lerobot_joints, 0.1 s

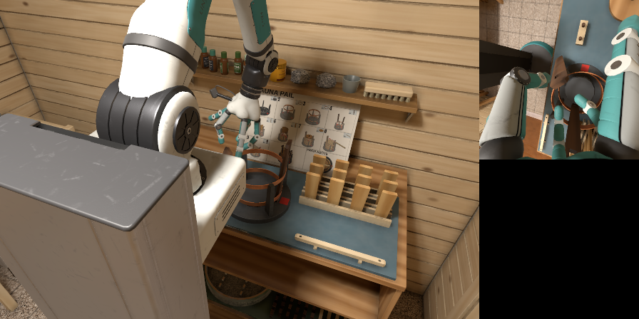R joints 1 35 115 20 46 28, 471 56 279, -24 25 -94, 66 -66 -35, 58, tips 0 -36 146, 112 -37 130, 22 30 147, -22 30 146, -113 -36 129. Torso joints 875. Base. Camera -260 -273 819, 73 31 -61, 38 -92 -1
{"j1.pos": 0.9, "j2.pos": 35.2, "j3.pos": 115.0, "j4.pos": 19.7, "j5.pos": 46.1, "j6.pos": 28.2, "grip.pos": 36, "thumb_x.pos": 0.0, "thumb_y.pos": -36.5, "thumb_z.pos": 146.4, "index_x.pos": 112.0, "index_y.pos": -36.6, "index_z.pos": 129.9, "middle_x.pos": 22.1, "middle_y.pos": 29.6, "middle_z.pos": 146.8, "ring_x.pos": -22.0, "ring_y.pos": 29.7, "ring_z.pos": 146.1, "little_x.pos": -112.9, "little_y.pos": -36.5, "little_z.pos": 128.9, "t1.pos": 874.9, "forward.pos": 0.0, "left.pos": 0.0, "turn_left.pos": 0.0}

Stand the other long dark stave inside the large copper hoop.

{"j1.pos": 0.1, "j2.pos": 36.3, "j3.pos": 115.5, "j4.pos": 19.9, "j5.pos": 43.9, "j6.pos": 28.5, "grip.pos": 33, "thumb_x.pos": 0.0, "thumb_y.pos": -32.5, "thumb_z.pos": 147.4, "index_x.pos": 113.0, "index_y.pos": -36.6, "index_z.pos": 128.9, "middle_x.pos": 19.1, "middle_y.pos": 25.6, "middle_z.pos": 146.8, "ring_x.pos": -20.0, "ring_y.pos": 26.8, "ring_z.pos": 147.1, "little_x.pos": -112.2, "little_y.pos": -36.2, "little_z.pos": 129.5, "t1.pos": 874.9, "forward.pos": 0.0, "left.pos": -0.1, "turn_left.pos": 0.0}
